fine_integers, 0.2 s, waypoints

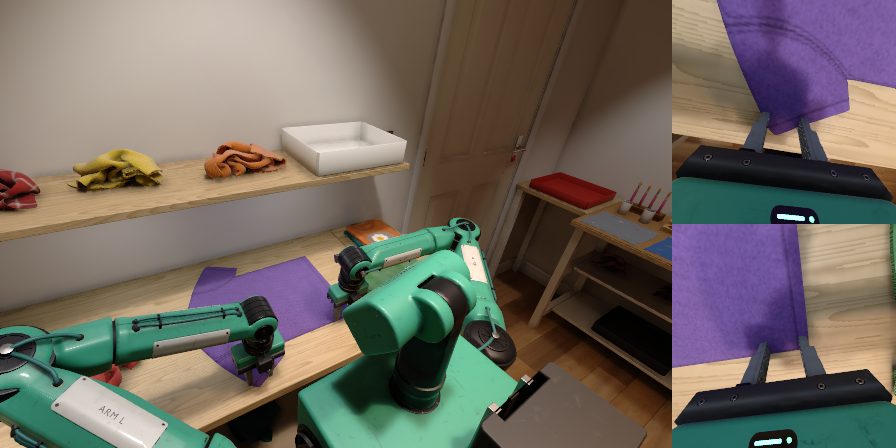R 443 -162 15, 13 -1 -99, -3 -100 1, 40. L 377 135 15, 8 -1 -100, -3 -100 0, 40. Base. Camera -130 313 757, 69 -51 -51, -56 -83 7
44318,-16201,1468,31264,-471,2026,3993,37742,13502,1511,31324,-544,1226,3999,0,0,0

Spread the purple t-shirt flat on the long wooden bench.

44299,-16174,1296,31247,-477,2009,2993,37773,13508,1273,31365,-548,1235,2999,-3,5,1
